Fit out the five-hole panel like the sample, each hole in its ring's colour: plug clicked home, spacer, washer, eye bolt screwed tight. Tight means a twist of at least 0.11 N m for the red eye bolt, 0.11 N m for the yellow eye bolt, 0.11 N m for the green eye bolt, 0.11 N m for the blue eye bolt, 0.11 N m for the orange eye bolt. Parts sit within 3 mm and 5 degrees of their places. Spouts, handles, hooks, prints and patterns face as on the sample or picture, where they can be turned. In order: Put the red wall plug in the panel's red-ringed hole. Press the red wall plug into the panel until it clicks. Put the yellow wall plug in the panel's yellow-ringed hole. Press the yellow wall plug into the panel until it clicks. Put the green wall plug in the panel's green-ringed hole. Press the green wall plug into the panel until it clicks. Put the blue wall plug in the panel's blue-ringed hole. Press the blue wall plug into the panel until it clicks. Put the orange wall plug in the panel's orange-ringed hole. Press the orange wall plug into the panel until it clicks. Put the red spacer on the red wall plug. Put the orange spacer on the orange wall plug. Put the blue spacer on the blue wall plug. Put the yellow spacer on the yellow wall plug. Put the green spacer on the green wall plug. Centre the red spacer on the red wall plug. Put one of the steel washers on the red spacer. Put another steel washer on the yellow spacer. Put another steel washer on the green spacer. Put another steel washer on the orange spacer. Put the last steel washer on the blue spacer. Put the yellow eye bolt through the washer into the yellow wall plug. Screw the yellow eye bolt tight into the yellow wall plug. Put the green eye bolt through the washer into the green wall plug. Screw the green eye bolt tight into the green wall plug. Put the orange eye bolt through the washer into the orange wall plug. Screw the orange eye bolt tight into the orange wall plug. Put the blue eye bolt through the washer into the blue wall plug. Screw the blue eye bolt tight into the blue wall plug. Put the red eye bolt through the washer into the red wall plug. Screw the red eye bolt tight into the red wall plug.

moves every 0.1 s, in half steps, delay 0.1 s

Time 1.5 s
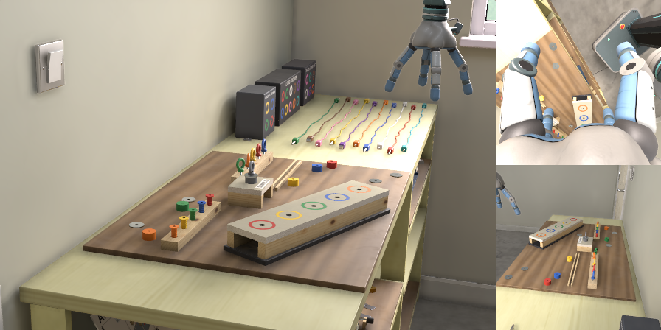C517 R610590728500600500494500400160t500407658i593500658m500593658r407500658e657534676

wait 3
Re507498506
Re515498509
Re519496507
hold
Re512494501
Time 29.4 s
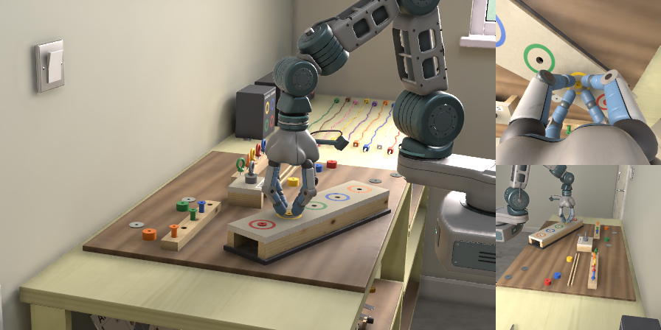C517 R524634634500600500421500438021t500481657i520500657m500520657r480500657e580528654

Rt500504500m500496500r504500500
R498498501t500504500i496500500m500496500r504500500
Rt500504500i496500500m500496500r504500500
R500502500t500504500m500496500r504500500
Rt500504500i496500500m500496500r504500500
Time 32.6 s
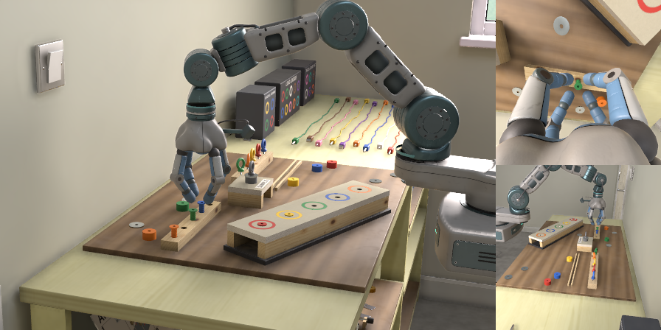C517 R476634648501600500421501438031t500475657i525500657m500525657r475500657e544548652

hold
hold
hold
R500520500
R500540500
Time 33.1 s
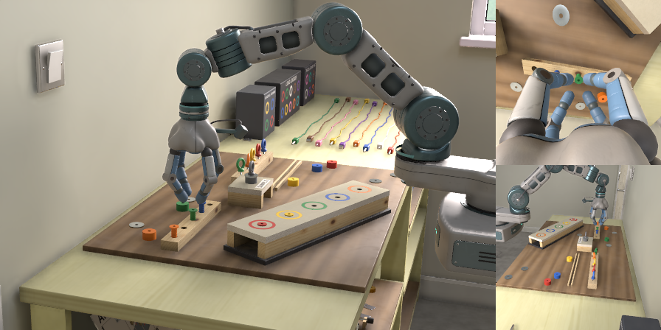C517 R474635649500600500421500438031t500475657i525500657m500525657r475500657e543549652

R500544500
R500536500
R500520500
R500506500
hold
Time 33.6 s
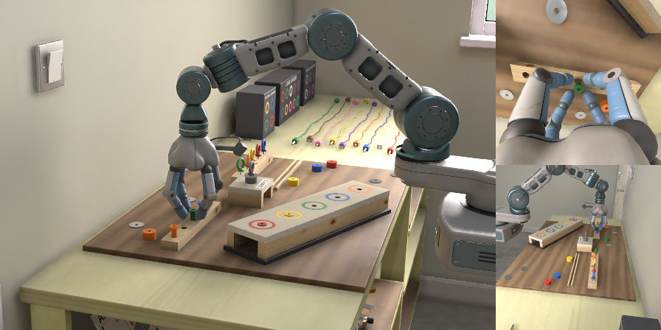C517 R474643649500600500421500438031t500475657i525500657m500525657r475500657e541551652

Rt500504500i495500500m500496500r505500500
hold
Rt500504500r505500500
Rt500504500i495500500m500496500r505500500
Rt500504500i495500500m500496500r505500500
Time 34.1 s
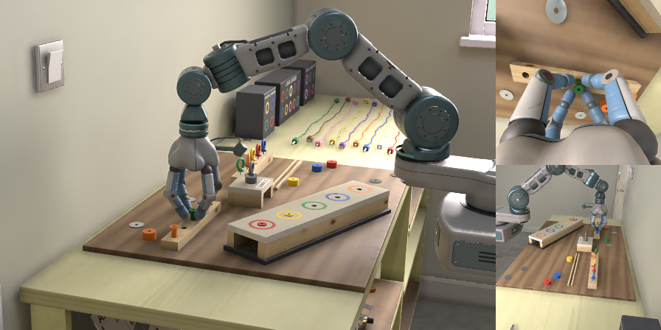C517 R474643649500600500421500438023t500479657i521500657m500521657r480500657e541551652

Rt500504500i495500500m500496500r505500500
Rt500505500i495500500m500496500r505500500
Rt500505500i500500499m500496500r500500499
Rt500501500i498500499m500499500r502500499
Rt500503498i492500496m500493497r508500496
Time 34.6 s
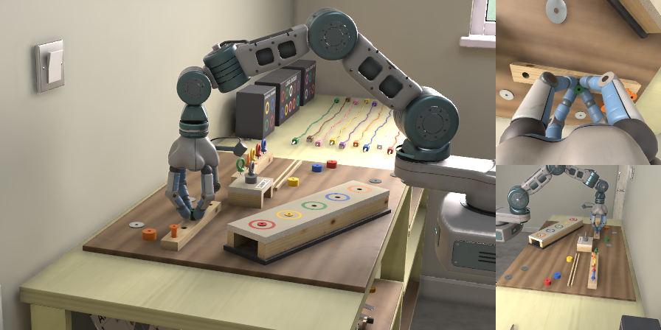C517 R474643649500600500421500438014t500485658i517500658m500518658r483500658e541551652

Rt500506495i486500493m500488493r514500493
Rt500509495i483500492m500485492r517500492
Ri487500493r513500493
Rm500490495
Rt500505497
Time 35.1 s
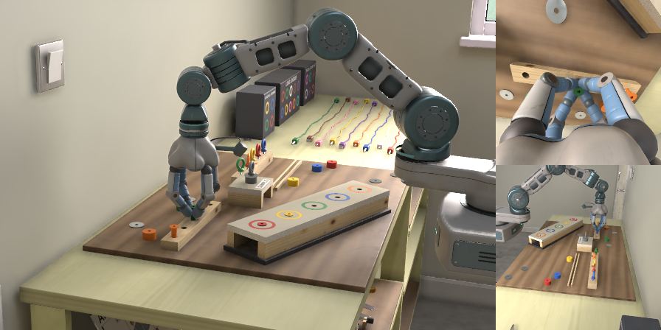C517 R474643649500600500421500438006t500488655i513500656m500513655r488500656e541551652

hold
hold
R500492500
R501484502
R503470501
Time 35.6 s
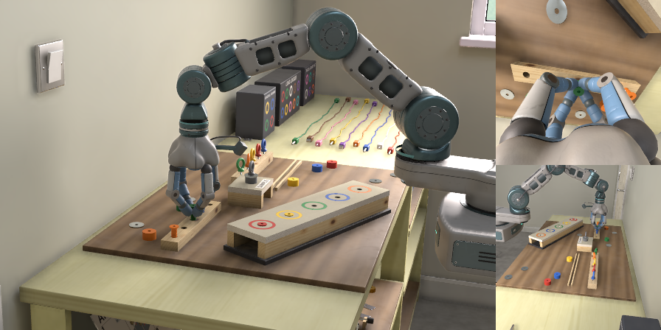C517 R474642649500600500421500438006t500488655i513500656m500513655r488500656e541550652

R509460500
R529460500
R551464501
R574472503
R591478502
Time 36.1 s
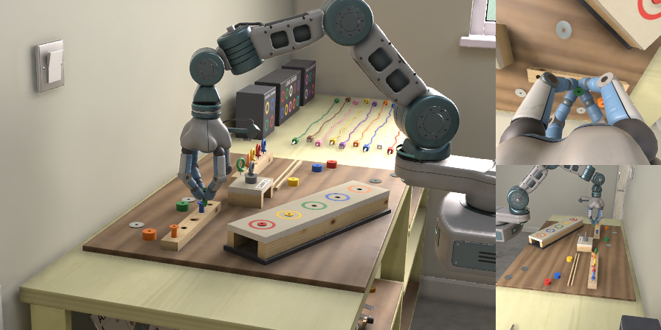C517 R485632649500600500421500438006t500488655i513500656m500513655r488500656e552541654

R598482503
R600482502e583460523
R600484502
R601484504
R600482502
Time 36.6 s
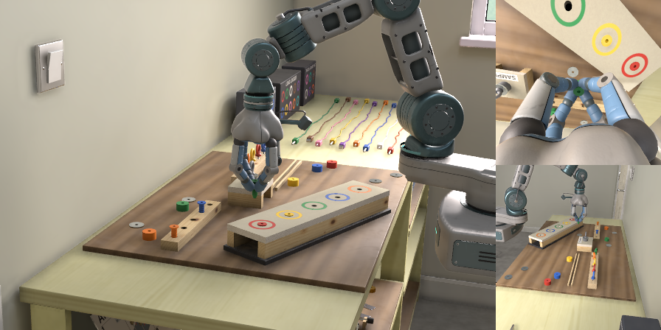C517 R511628649499600500421499438006t500488655i513500656m500513655r488500656e576530659

R600482502
R596484502
R587486502t500504498i487500493r513500493
R564488501
R542492500
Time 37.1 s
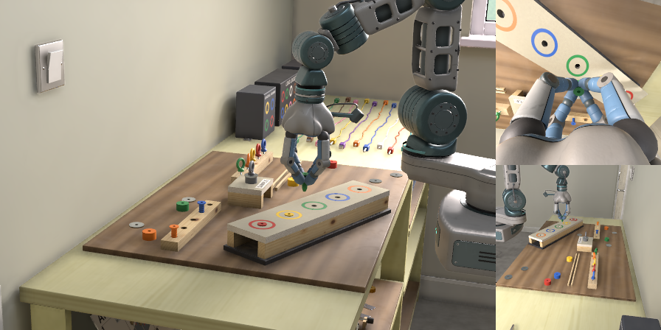C517 R535623650499600500421499438007t500487655i513500656m500513655r488500656e598526664

hold
R504500500
R500500500
hold
R500502500
R500512500
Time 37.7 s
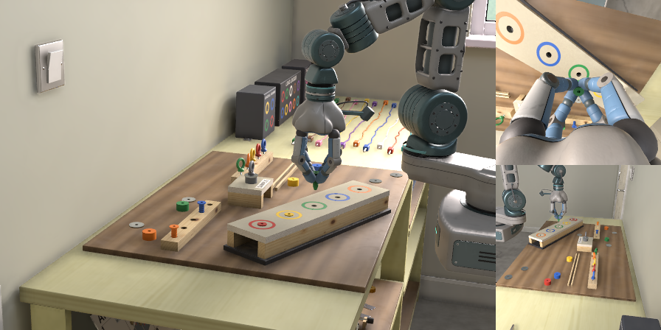C517 R537623650500600500421500438007t500487655i513500656m500513655r488500656e600526665

R500522500
R500530500
R500536500
R500536500
R500532500
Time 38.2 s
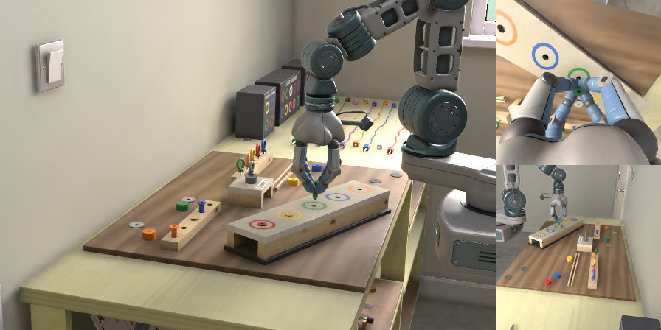C517 R537632650500600500421500438007t500487655i513500656m500513655r488500656e596526664

R500526500
R501518502t500503499i490500495m500493497r510500495
R500508500t500501500i497500499m500498499r503500499
R500502500t500499500i501500500m500501500r499500500
Rt500497500i503500500m500503500r497500500
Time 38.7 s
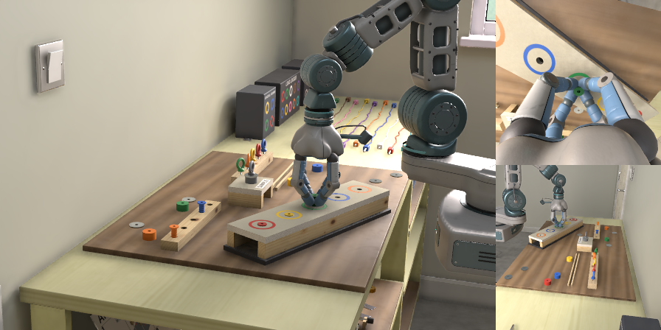C517 R537636650500600500421500438008t500487656i513500656m500514656r488500656e593527663

Rt500495500i505500500m500505500r495500500
Rt500490500i510500500m500509500r489500500
Rt500492501i509500501m500508501r490500501
Ri506500501r493500501
Rt500498502m500503501
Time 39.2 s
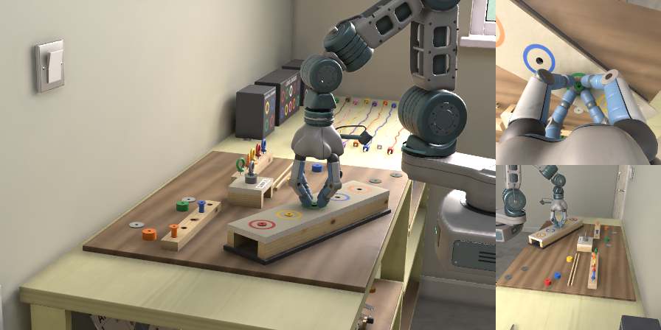C517 R537636650500600500421500438026t500477656i523500657m500522656r477500657e593527663

Rt500499501
hold
hold
R500498500t500505500i495500500m500496500r505500500
R500496500
R500492500
